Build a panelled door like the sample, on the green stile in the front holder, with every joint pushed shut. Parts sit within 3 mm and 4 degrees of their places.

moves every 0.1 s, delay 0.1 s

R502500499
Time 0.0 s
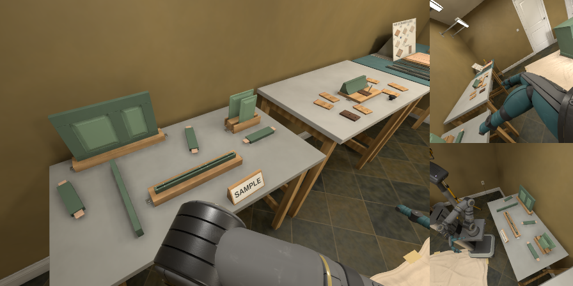C541 R589571300488523597599508510080t513490603i518589604m503590605e497555279

B501497505
B505491517
B509483534
B513475549
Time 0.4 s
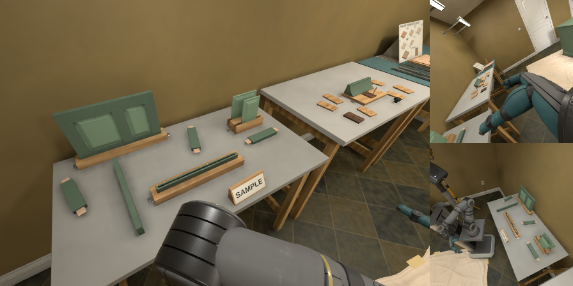C541 R590571300488523597599508510080t513490603i518589604m503590605e498555279

R502501499 B517469561
B519466567
B520465569
B518467565
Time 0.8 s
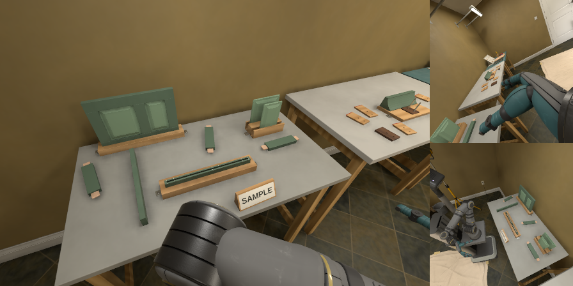C541 R590571300488523597599508510080t513490603i518589604m503590605e497555279

B516472556
B512477544
B507486528
hold
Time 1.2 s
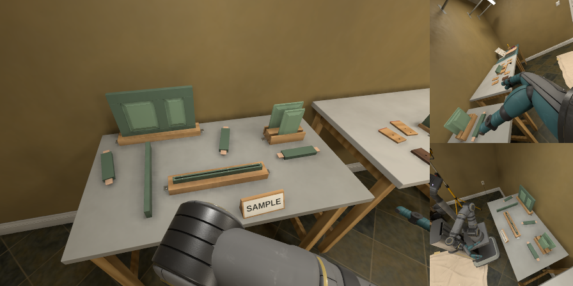C541 R588571299488523597599508510080t513490603i518589604m503590605e495556277

hold
hold
hold
R501502502497499497500t500501500i500499500m500499500
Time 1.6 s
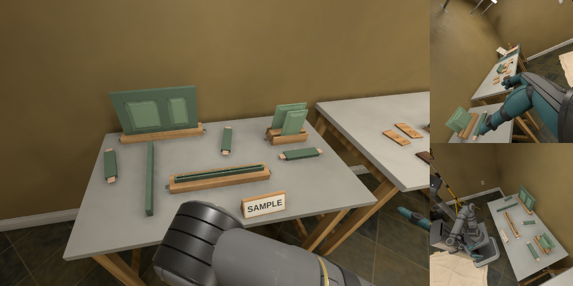C541 R588571299488523597599508510080t513490603i518589604m503590605e496555277

R501504505494497494500t500506501i500494501m500493500
R502506511490495491500t500511501i500489501m500488500
R502508515488494488500t500508501i500493501m500489500
R503510520486493486500t500506500i500495500m500495500
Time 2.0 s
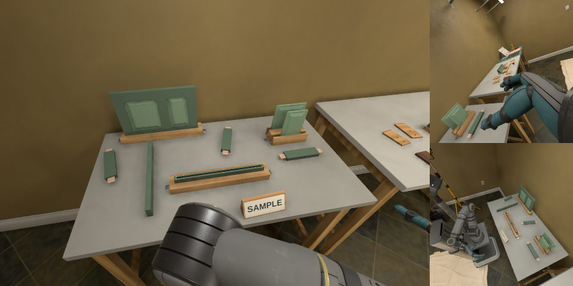C541 R589573302486534593599500514068t513499605i518579606m503579605e495556277

R503512524486492485500t500504500
R503514529485492485500t500516500i500489500m500496500e498501498
R503517533485491485500t500502500i500499500m500499500e499500498
R503519537486491486500t500497500e501499497
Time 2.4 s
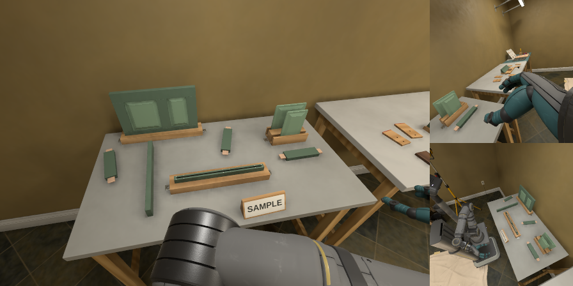C541 R590578312486553583596486526053t513509605i518572606m503576605e495555275

R504522540486491486500e505497495
R504523543486491486500e508495495
R504525545486490485500e512492495
R504526548487490485500e518490496
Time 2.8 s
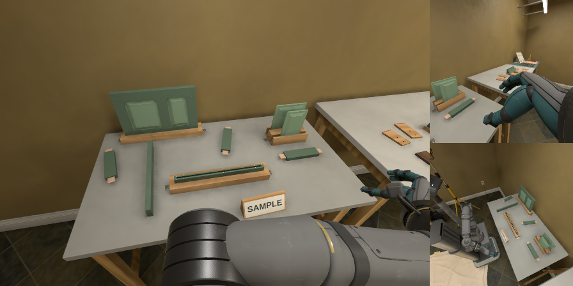C541 R591587327487570571588476540062t513502605i518576606m503577605e498553274

R504527550487489486500e523487498
R504528552487489486500e530485500
R504529553488489486500e536484502
R504530554488488486500
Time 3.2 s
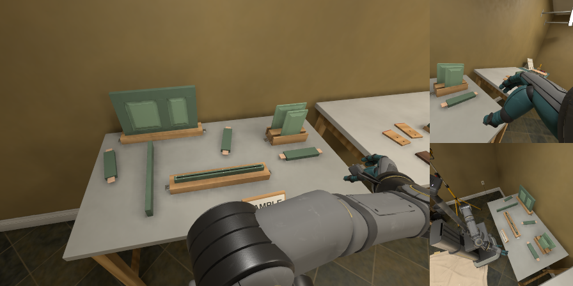C541 R593597345491582556577469556062t513502605i518576606m503577605e508548273

R504531554488488486500
R504532554488488486500
R503531555488488486500
R503531554488487486500
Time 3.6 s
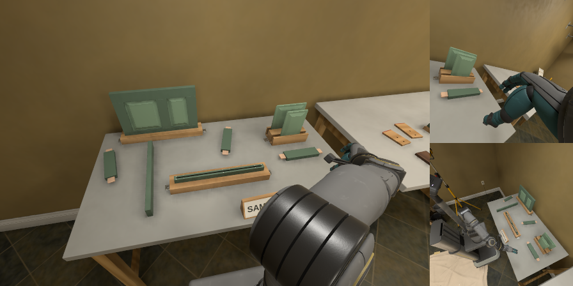C541 R594608364498591542561468572062t513502605i518576606m503577605e527544275

R503531553489487486500
R504530552490486487500
R504531552490486487500e548517541
R504532551489486486500e530520552
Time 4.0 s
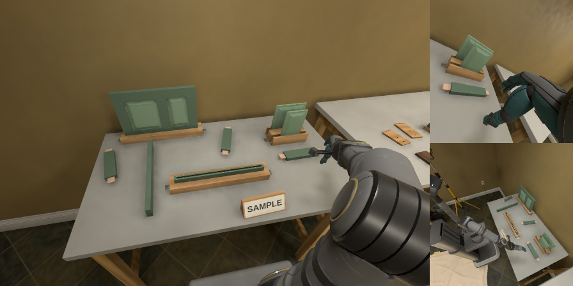C541 R595619383507595529543471585062t513502605i518576606m503577605e548547283

R503532548489486486500e516523556
R503531544489485486500
R503530541489485487500
R503528538490485487500
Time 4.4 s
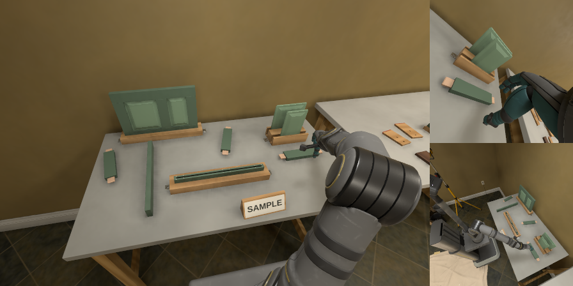C541 R597630399518597518522478595062t513502605i518576606m503577605e553554301

R503526534490485487500
R503525530490484487500
R502523526490484488500
R502521522491484489500
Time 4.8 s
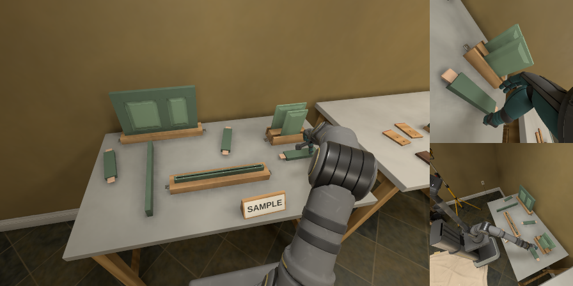C541 R598638411530595510500489599062t513502605i518576606m503577605e554564314

R501518517492485489500
R501516512494487491500
R500514508496491494500
R501509503498495497500
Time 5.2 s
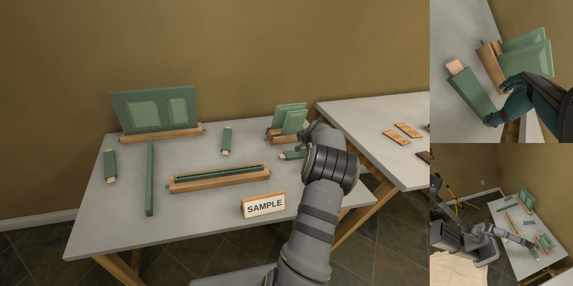C541 R598644416539592507483499599062t513502605i518576606m503577605e556572319

hold
hold
hold
R500501499
hold
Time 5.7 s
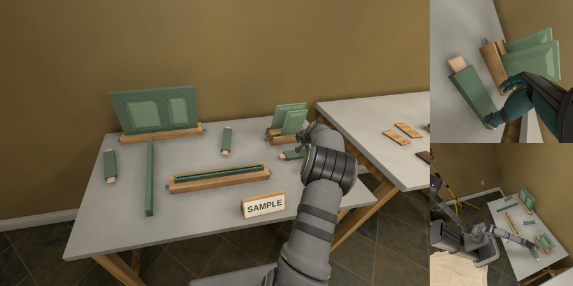C541 R598645417540591508482500598062t513502605i518576606m503577605e556573320

R500505499t500501500i500499500m500499500
R500512499t500507500i500496500m500497500
R499520498t500501500i500501500m500499500
R499525498t500511500i500493500m500495500
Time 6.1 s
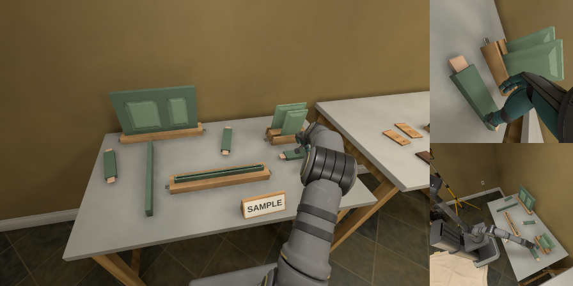C541 R598649417540591508482500598057t513505605i518575606m503575605e557574321

R500524498t500499500i500499500m500499500
R500520498
R500514499
Rm500501500
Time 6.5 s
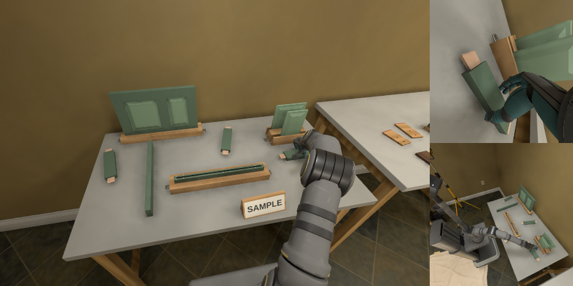C541 R598656417540591508482500598055t513505605i518573606m504574605e558577322

Ri500501500
hold
Rt500504500i500496500m500495500
hold
Rm500495500
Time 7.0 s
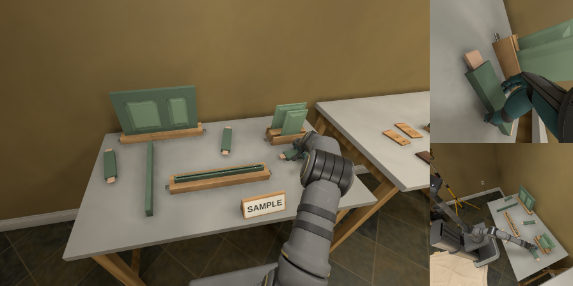C541 R598657417540591508482500598053t513506605i518572606m504572605e558578322

Rt500503500i500496500m500495500
Rt500503500i500496500m500495500
Rt500504500i500495500m500495500
Rt500504500i500495500m500495500
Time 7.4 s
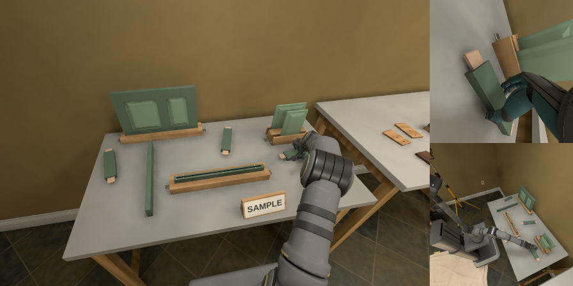C541 R598657417540591508482500598044t513510605i518567606m504566605e558578322

Rt500499500i500495500m500500499
Rt500507499i500496499m500498499
Rt501523496i500487497m500493498
Rt503537489i499478494m500488497
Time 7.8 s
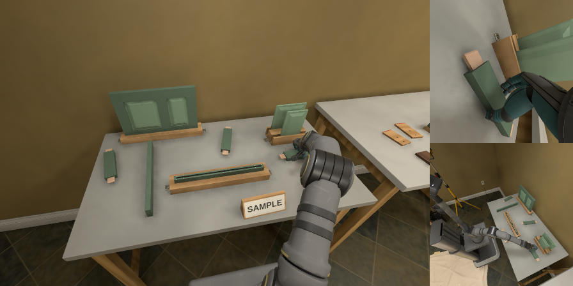C541 R598657417540591508482500598040t513511605i518563605m504565605e558578322

Rt504540486i499476492m500486496
R500498498t504540485i499474491m500484495
R500492498
R500484498
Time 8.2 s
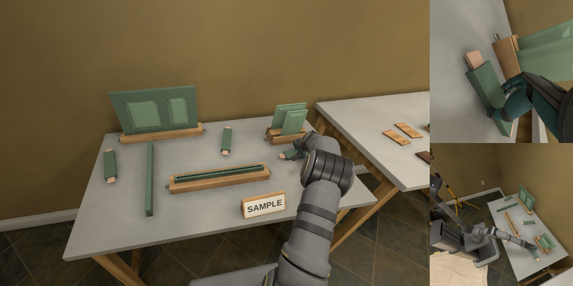C541 R598656417540591508482500598037t513513605i515562605m503564605e558577322

R500478498
R500476498
R500477499
R500483499
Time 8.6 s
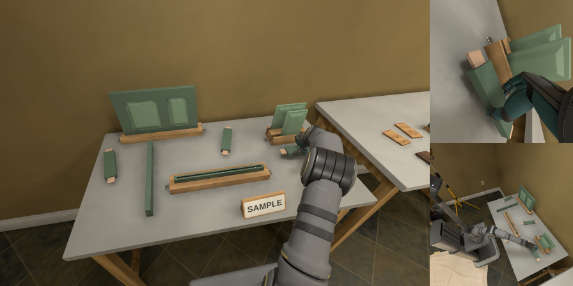C541 R598648417540591508482500598037t514513605i515562605m502564605e557574320

R500490499
hold
Rt501539485
hold
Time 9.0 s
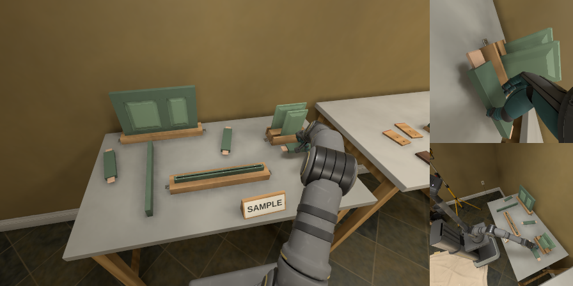C541 R598645417540591508482500598037t514513605i515562605m502564605e556573320

hold
hold
hold
R500500497
hold
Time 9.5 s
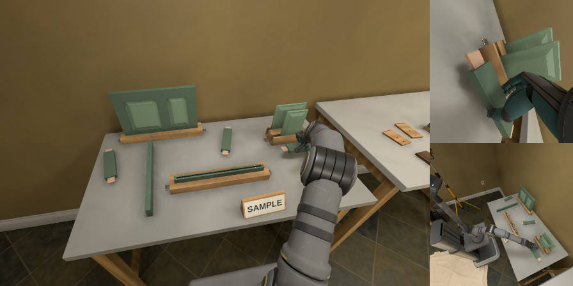C541 R598645417540591508482500598037t512513605i515562605m502564605e556573320

hold
hold
R497497497503502501500
R492493495507505502500
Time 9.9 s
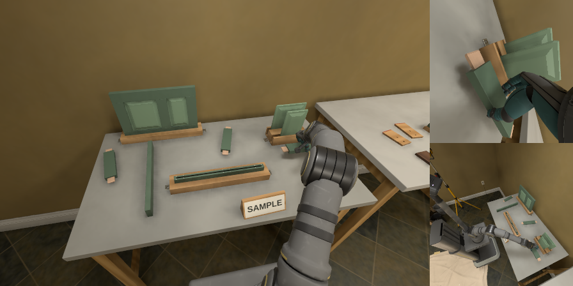C541 R598645416540591508482499598037t512513605i515562605m502564605e556572320

R486489493511508504500
R481489490515510506500
R475488488516512507500t501539485
R469488486517513508500
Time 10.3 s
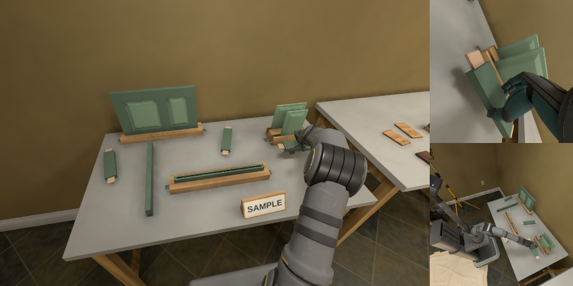C541 R592641414536592519494482598037t512513605i515562605m502564605e555565314

R463487485517512508500
R459487483517512509500
R455486481516512510500
R450486480516512511500
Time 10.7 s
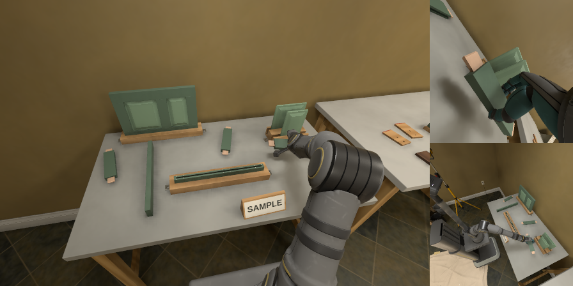C541 R577636410530590533512462592037t509513604i515562605m503564605e550557306

R447485479515512511500
R444485479515512512500
R443485478514512512500e481490489
R441486478514511512500
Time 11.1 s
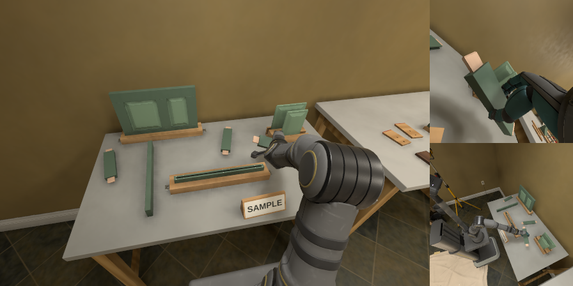C541 R557631403523586546531449580037t509513604i515561605m503564605e542551300

R441487478513510512500t506540485i502476492
R440487478513510513500
R441487478513510514500
R441487478512510514500
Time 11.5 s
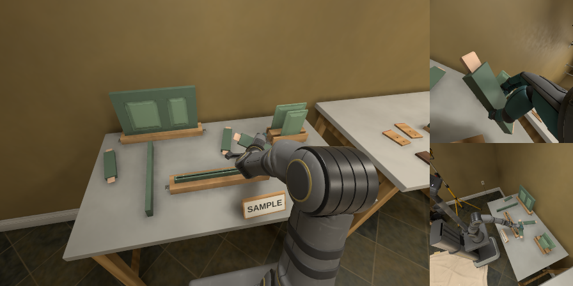C541 R533625395516579559551443564037t509512604i518561605m503564605e536548296

R440488479512509514500
R439489479512509515500
R439489479512509516500
R440490479511508517500t507540485i499477493m500483495
